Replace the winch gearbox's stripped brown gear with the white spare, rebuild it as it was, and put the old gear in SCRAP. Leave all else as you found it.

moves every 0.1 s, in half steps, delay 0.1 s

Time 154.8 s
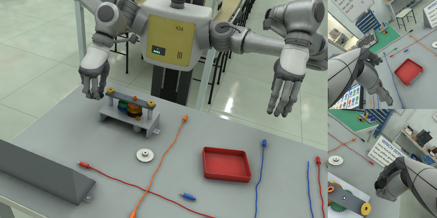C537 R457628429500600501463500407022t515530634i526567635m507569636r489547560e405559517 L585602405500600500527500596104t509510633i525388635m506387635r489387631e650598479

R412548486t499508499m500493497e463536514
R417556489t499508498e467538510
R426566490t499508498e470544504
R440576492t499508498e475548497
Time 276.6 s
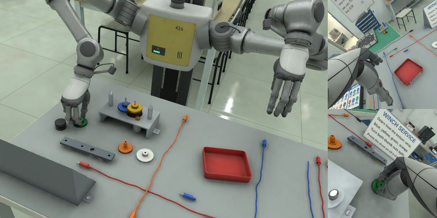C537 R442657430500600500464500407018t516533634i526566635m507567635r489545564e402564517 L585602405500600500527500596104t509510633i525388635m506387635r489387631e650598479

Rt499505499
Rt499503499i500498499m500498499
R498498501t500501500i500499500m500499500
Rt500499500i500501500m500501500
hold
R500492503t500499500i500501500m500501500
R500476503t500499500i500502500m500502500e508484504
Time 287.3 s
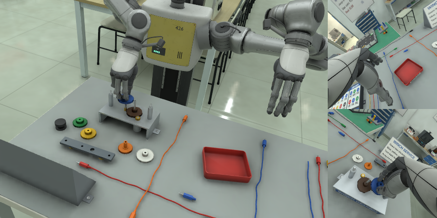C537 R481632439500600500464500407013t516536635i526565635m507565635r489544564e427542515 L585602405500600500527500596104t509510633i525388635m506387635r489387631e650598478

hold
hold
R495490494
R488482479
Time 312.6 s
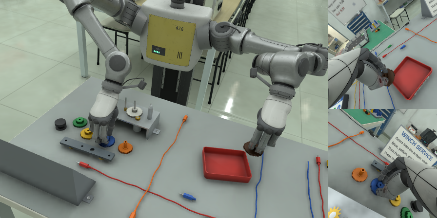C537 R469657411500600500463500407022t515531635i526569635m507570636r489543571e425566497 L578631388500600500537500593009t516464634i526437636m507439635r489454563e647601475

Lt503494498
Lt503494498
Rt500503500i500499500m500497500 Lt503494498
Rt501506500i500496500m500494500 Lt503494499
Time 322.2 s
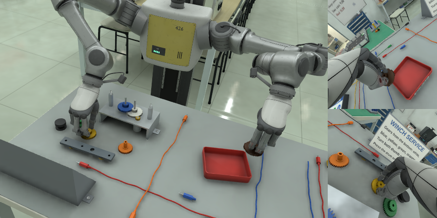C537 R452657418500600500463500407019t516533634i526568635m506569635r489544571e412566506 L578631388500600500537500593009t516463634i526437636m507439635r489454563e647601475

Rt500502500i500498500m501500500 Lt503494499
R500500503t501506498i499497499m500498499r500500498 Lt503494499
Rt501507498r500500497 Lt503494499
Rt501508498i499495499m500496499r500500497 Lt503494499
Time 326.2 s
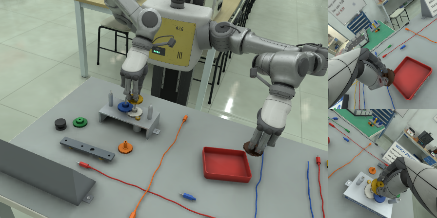C537 R489630435500600500463500407015t516535634i526566636m507566635r489545564e433543511 L578631388500600500537500593009t516463634i526437636m507439635r489454563e647601475

R498500504 Lt503494499
R498502504 Lt503494498
R498502504 Lt503494498
R497502502 Lt503494498
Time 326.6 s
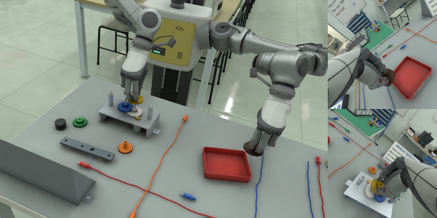C537 R489630435500600500463500407015t516535634i526566636m507566635r489545564e432543511 L578631388500600500537500593009t516463634i526437636m507439635r489454563e647601475

R496504501 Lt503494499
R497504500 Lt503494499
R498504501 Lt503494499
R500504503 Lt503494498
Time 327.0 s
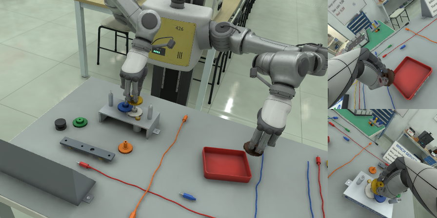C537 R489631435500600500463500407015t516535634i526565636m507566635r489545564e432544510 L578631388500600500537500593009t516464634i526437636m507439635r489454563e647601475

Lt503494498
Lt503494498
Lt503494499
Lt503494499
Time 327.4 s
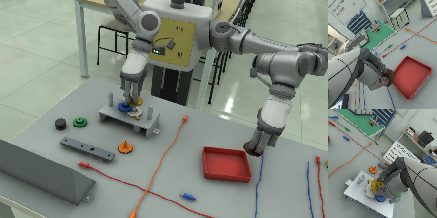C537 R489632435500600500463500407015t516535634i526565636m507566635r489545564e432544510 L578631388500600500537500593009t516463634i526437636m507439635r489454563e647601475

Lt503494499
R498506504 Lt503494499
R498522504 Lt503494498
R500534503 Lt503494498
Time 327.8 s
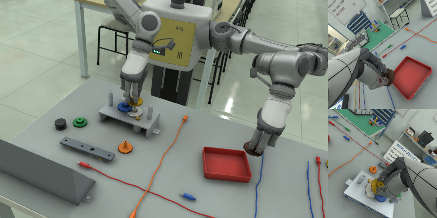C537 R489633435500600500463500407015t516535634i526565636m507566635r489545564e432545510 L578631388500600500537500593009t516464634i526437636m507439635r489454563e647601475

R498536501e507516479 Lt503494498
R500528503 Lt503494499
Lt503494499
Lt503494499
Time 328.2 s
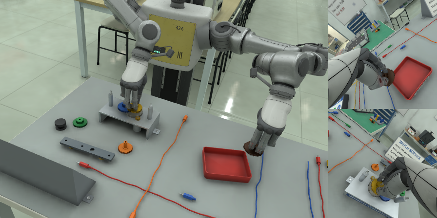C537 R489640435500600500463500407015t516535634i526565636m507566635r489545564e433547507 L578631388500600500537500593009t516464634i526437636m507439635r489454563e647601475

Lt503494498
Lt503494498
Rt501503499i500498499m500498499 Lt503494498
Rt500499500i500499500m500499500 Lt503494499
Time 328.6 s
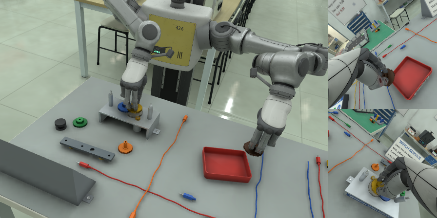C537 R489640435500600500463500407015t516535634i526565636m507566635r489545564e433547506 L578631388500600500537500593009t516463634i526437636m507439635r489454563e647601475

R498498501i500501500m500501500 Lt503494499
R498496501 Lt503494499
R500488503t500499500i500502500m500502500 Lt503494498
R498472504 Lt503494498
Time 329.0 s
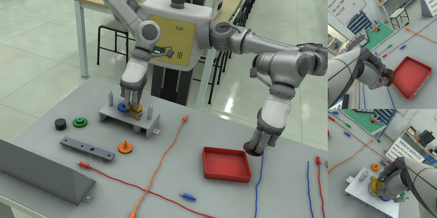C537 R489640435500600500463500407018t516533634i526567636m507567636r489545564e433547506 L578631388500600500537500593009t516464634i526437636m507439635r489454563e647601475

R497456502t499496500i500504500m500504500 Lt503494498
R497446502t500498500i500505500m500503500r500499503 Lt503494499
R477446500i500503500r500499505 Lt503494499
R442456498r500499505e466490535 Lt503494499
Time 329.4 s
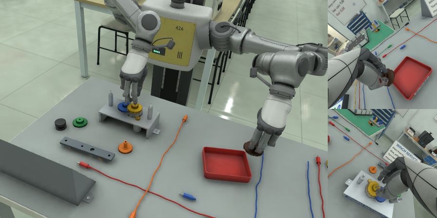C537 R488631435500600500464500407025t515530634i526571636m507571636r489544565e432544510 L578631388500600500537500593009t516464634i526437636m507439635r489454563e647601475

R412474496i499499499r500500504 Lt503494498
R398490494 Lt503494498
R394506492r500500502 Lt503494498
R394520492e439528523 Lt503494499
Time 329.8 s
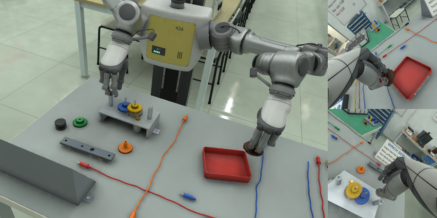C537 R470626433501600500463500407024t515530634i525570635m507571636r489544570e421544518 L578631388500600500537500593009t516463634i526437636m507439635r489454563e647602475

R401534494e445532518 Lt503494499
R408548497e447538511 Lt503494499
R421564497e453546502 Lt503494499
R435578498e461550490 Lt503494498
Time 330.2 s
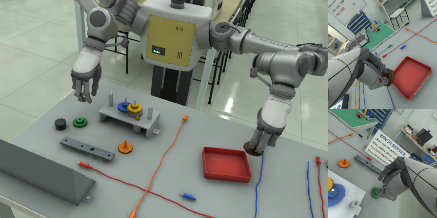C537 R450634432500600501463501407024t515530634i525570635m507571636r489544571e409551522 L578631388500600500537500593009t516464634i526437636m507439635r489454563e647601475

R456576499 Lt503494498
R477560500 Lt503494498
R493538501 Lt503494499
Lt503494499
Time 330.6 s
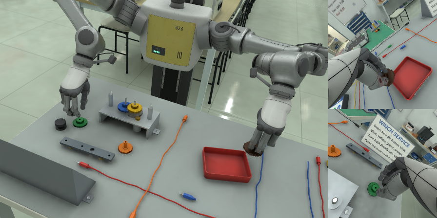C537 R443648431500600501463501407024t515530634i525570635m507571636r489544571e402560520 L578631388500600500537500593009t516463634i526437636m507439635r489454563e647601475

R500502503 Lt503494499
Lt503494498
Lt503494498
R500506503 Lt503494498
R498520501 Lt503494499
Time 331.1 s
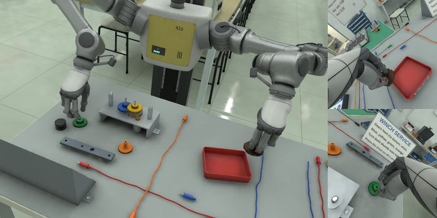C537 R443650431500600500463500407024t515530634i525570635m507571636r489544571e401561520 L578631388500600500537500593009t516463634i526437636m507439635r489454563e647601475

R498532501 Lt503494499
R498534501 Lt503494499
R498526501 Lt503494498
R500512503 Lt503494498
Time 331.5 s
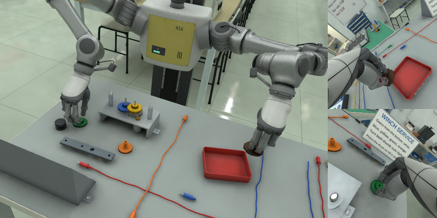C537 R443656431500600500463500407024t515530634i525570635m507571636r489544571e401565517 L578631388500600500537500593009t516464634i526437636m507439635r489454563e647601475

Re506498495 Lt503494498
Lt503494499
Lt503494499
Rm500499500 Lt503494499
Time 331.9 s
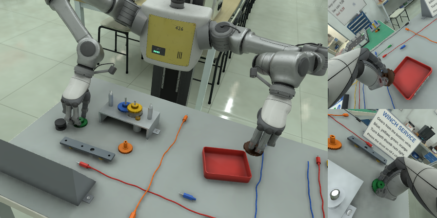C537 R443657431500600500463500407024t515530634i525570635m507571635r489544571e401565517 L578631388500600500537500593009t516464634i526437636m507439635r489454563e647601475

R497500502t501504500i500497500m500496500 Lt503494498
Rt501506500i500496500m500495500 Lt503494498
R497498502i500496500m500495500 Lt503494498
Rt500501500m500500499 Lt503494499
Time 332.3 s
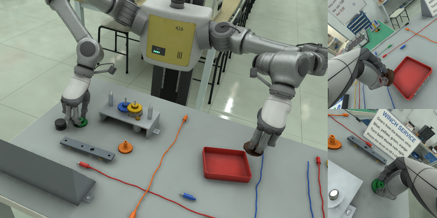C537 R443657431500600500463500407020t515532635i525568635m507569636r489544571e401565517 L578631388500600500537500593009t516463634i526437636m507439635r489454563e647601475

Rt501506498m500498498r500500499 Lt503494499m500503499
Rm500498499r500500497 Lt503494499
R498498501 Lt503494498m500502499
Rt500505499i500498499r500500497 Lt503494498
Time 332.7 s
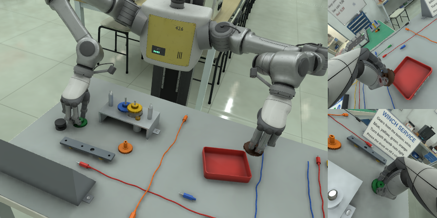C537 R442657431500600500463500407018t516533634i525568636m507568635r490544570e401565517 L578631388500600500537500593009t516464634i526437636m507439635r489454563e647601475

Rr500501497 Lt503494498
Lt503494499
R500490503 Lt503494499
R500474503 Lt503494499
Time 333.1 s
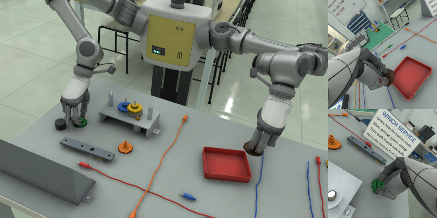C537 R442657431500600500463500407018t516533634i526568635m507568635r489544567e401565517 L578631388500600500537500593009t516464634i526437636m507439635r489454563e647601475

R500460503 Lt503494498
R500456503 Lt503494498
R500464503 Lt503494498
Lt503494499
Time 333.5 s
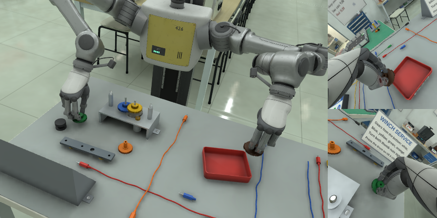C537 R442651431500600500463500407018t516533634i526568635m507568635r489545566e401561519 L578631388500600500537500593009t516464634i526437636m507439635r489454563e647601475

Lt503494499
Lt503494499
Lt503494498
R500486503498500501500 Lt503494498
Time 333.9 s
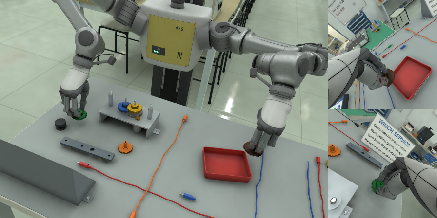C537 R442649431500600500463500407018t516533634i526568635m507568635r489545566e402560520 L578631388500600500537500593009t516464634i526437636m507439635r489454563e647601475

R501468502 Lt503494498
R511444504e517468512 Lt503494499
R527420509e527454514 Lt503494499
R551412513e537450511 Lt503494499
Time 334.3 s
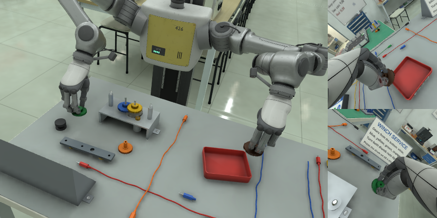C537 R443643431500600500463500407018t516533634i526568635m507568635r489545566e403557522 L578631388500600500537500593009t516464634i526437636m507439635r489454563e647601475

R571420515e547452501 Lt503494499
R588442517e554458488 Lt503494498
R599460521e559464478 Lt503494498
R604482525e563472470 Lt503494498
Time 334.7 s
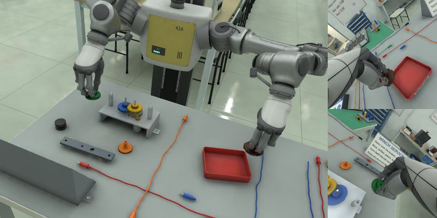C537 R457627433500600499463499407018t516533634i526568635m507568635r489545566e411547524 L578631388500600500537500593009t516464634i526437636m507439635r489454563e647601475

R604500525i499497499r500500499e567480465 Lt503494499
R585516520t501506498e555490464 Lt503494499
R551528513r500500498 Lt503494499
R521528507 Lt503494498
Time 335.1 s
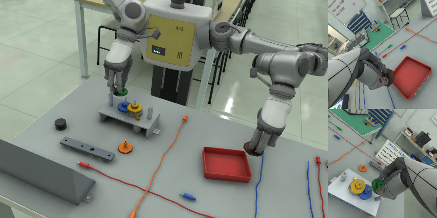C537 R476626437499600499463499407018t516533634i525567635m507568635r489545565e424542518 L578631388500600500537500593009t516464634i526437636m507439635r489454563e647601475

Rt500505499 Lt503494498
Rt500504499 Lt503494498
Rr500500501 Lt503494499
Ri500498499 Lt503494499
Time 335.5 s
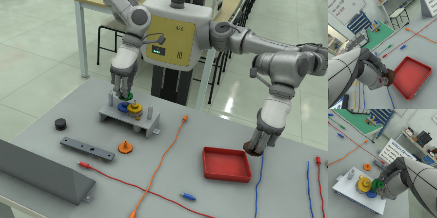C537 R480630438500600500463500407018t516533634i525568635m507568635r490545564e426543515 L578631388500600500537500593009t516464634i526437636m507439635r489454563e647601475

R500500503t500505499 Lt503494499
R500502503 Lt503494499
R500502503 Lt503494498
R498502501 Lt503493498
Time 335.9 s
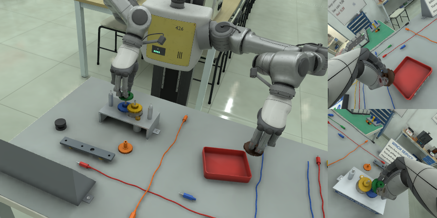C537 R481630438500600500463500407018t516533634i526568635m507568635r489545565e426543515 L578631388500600500537500593009t516464634i526437636m507439635r489454563e647601475

R498504501 Lt503494498
R497504502 Lt503494499
R497504502 Lt503494499
R500504503 Lt503494499
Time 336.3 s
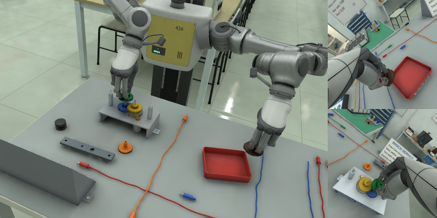C537 R481631438500600500463500407018t516533634i526568635m507568635r489545565e426543515 L578631388500600500537500593009t516464634i526437636m507439635r489454563e647601475

Lt503494498
Lt503493498
Lt503494498i498505498
Lt503494499
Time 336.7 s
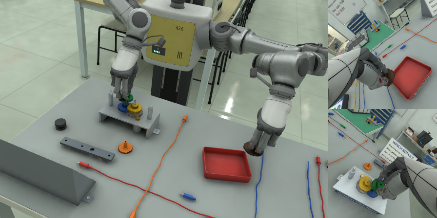C537 R481632438500600500463500407018t516533634i526568635m507568635r489545565e426544514 L578631388500600500537500593009t516463634i526437636m507439635r489454563e647601475

Lt503494499
R498504501 Lt503493499
R498514501 Lt503493499
R500524503 Lt503493499
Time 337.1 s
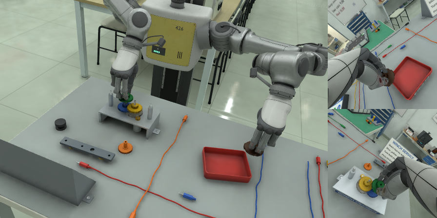C537 R481632438500600500463500407018t516533634i526568635m507568635r489545565e426544514 L578631388500600500537500593010t516464634i525437635m507439635r489454563e647601475

R500526503 Lt503493498
R500520503 Lt503493498
Lt503493498
Lt503493498
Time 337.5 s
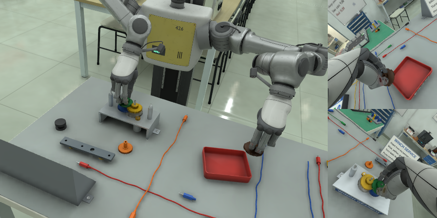C537 R481637438500600500463500407018t516533634i526568635m507568635r489545565e426546512 L578631388500600500537500593009t516464635i525437635m507439635r489454563e647601475

Lt503493498
Lt503493498
Rt500502500i500499500m500499500 Lt503493498
Rt500501500i500500501m500499500 Lt503493499
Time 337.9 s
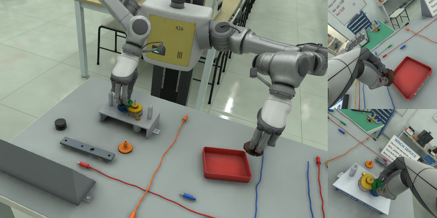C537 R481638438500600500463500407018t516533634i526567635m507568635r489545565e426547511 L578631388500600500537500593009t516463634i525437635m507439635r489454563e647601475

R498496501t500499500i500501500m500501500 Lt503493499
Lt503493498
R500488503t500499500i500501500m500502500 Lt503493498
R498472504i500502500e504486512 Lt503493498
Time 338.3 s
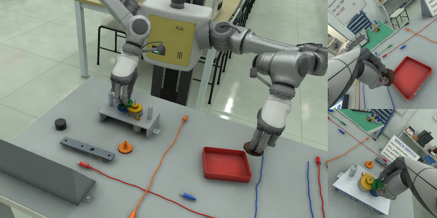C537 R481637438500600500463500407021t515532635i526568635m507569636r489545565e425547512 L578631388500600500537500593009t516464635i525437635m507439635r489454563e647601475

R499458496t500499500i500501500e508482514 Lt503493498
R501454479m500501500r500499503e514488504 Lt503493498
R504468451r500499504e522502483 Lt503493498i500505499
R506494421r500499505e532522457 Lt503493498
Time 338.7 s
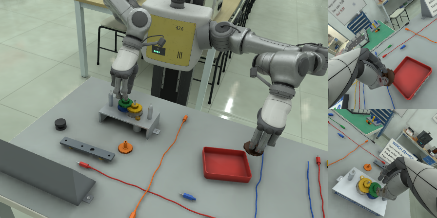C537 R481632437500600500463500407023t515531635i526570635m507570636r489545565e427543514 L578631388500600500537500593009t516463635i525437635m507439635r489454563e647601475

R507516403e538540439 Lt503493498
R509532399i500501501r500500502e541550432 Lt503494498
R508546407e539558433 Lt503494498
R506562421r500500501e536564436 Lt503494498i498505498
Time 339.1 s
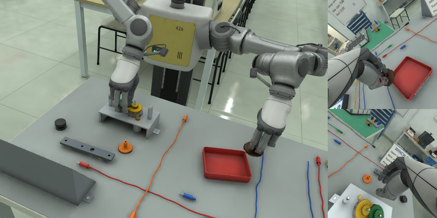C537 R483632418500600501463501407023t515531634i526570635m507571636r490543570e434550504 L578631388500600500537500593009t516463634i526437636m507439635r489454563e647601475

R502566442e526560446 Lt503493498
R501556469e514546463 Lt503493499
R500538490e505530478 Lt503493499
R500518500 Lt503493499
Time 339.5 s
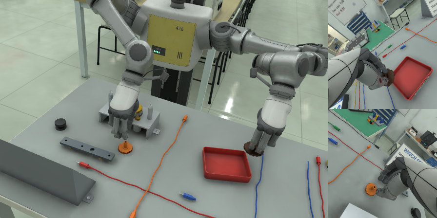C537 R484645405500600501463501407024t515531634i526571636m507571636r490543571e440560494 L578631388500600500537500593009t516463634i526437636m507439635r489454563e647601475

Lt503493498
Lt503493498
Lt503493498
R498506501 Lt503493498
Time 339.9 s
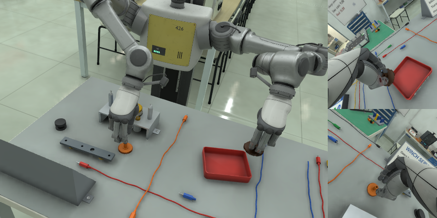C537 R484647404500600500463500407024t515531634i526571636m507571636r490543571e440562493 L578631388500600500537500593009t516463634i526437636m507439635r489454563e647601475

R498524501 Lt503493498
R500538503 Lt503493499
R500542503 Lt503493499
R500532503 Lt503493498
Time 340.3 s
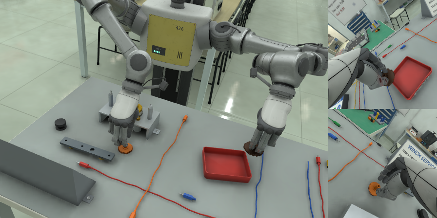C537 R485652404500600500463500407024t515531634i526571636m507571636r490543571e440564491 L578631388500600500537500593009t516463634i526437636m507439635r489454563e647601475

R500514503 Lt503493498
R500502503 Lt503493498
Lt503493498
Lt503493498
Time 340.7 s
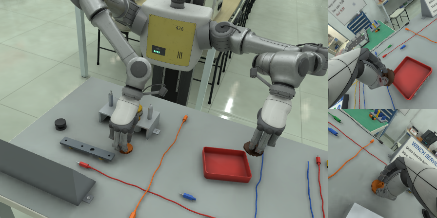C537 R485656404500600500463500407024t515531634i526571636m507571636r490543571e439567490 L578631388500600500537500593009t516463635i526437636m507439635r489454563e647601475

Rt501504500i500495500m500496500 Lt503493498
Rt501506500i500493500m500494500 Lt503493498
Ri500493500m500494500 Lt503493498
Rt501505500i500493499m500494499 Lt503493498
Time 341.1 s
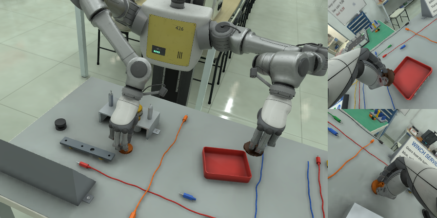C537 R485656404500600500463500407015t516535634i526566636m507566636r490543571e439567490 L578631388500600500537500593009t516463634i526437636m507439635r489454563e647601475

Rt501505500i500493499m500494499 Lt503493499
Rt501505500i500494500m500494500 Lt503493499
Rt501505500i500495500m500495500 Lt503493498
Rt500503499i499499499m499499499 Lt503493498
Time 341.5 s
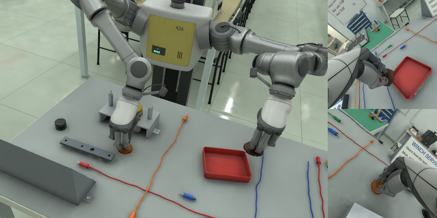C537 R485656404500600500463500407005t517539635i526559636m507561635r490543571e439567490 L578631388500600500537500593009t516463635i526437636m507439635r489454563e647601475

Rt501507497i499498498m499499498r500500497 Lt503493498
Rt501507497 Lt503493498
Rt501508498i499496499m500496499r500500497 Lt503493498
Rt500506499i499495499r500500497 Lt503493498
